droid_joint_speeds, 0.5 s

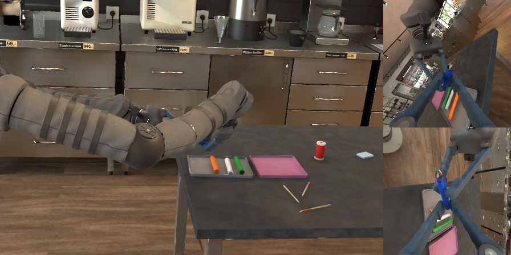R joints 66 39 -55 65 124 -88 64, 698 -216 100, 21 63 -74, 31 68 67, 14. L joints 53 11 -66 75 98 -18 -104, 651 -203 117, 40 -90 -14, -42 -5 -91, 14. Camera -271 -1370 699, 58 74 -35, 80 -60 7

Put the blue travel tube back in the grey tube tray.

[0.00, 0.00, 0.00, 0.00, 0.00, 0.00, 0.00, 1.00, 0.00, 0.00, 0.00, 0.00, 0.00, 0.00, 0.00, 0.77]
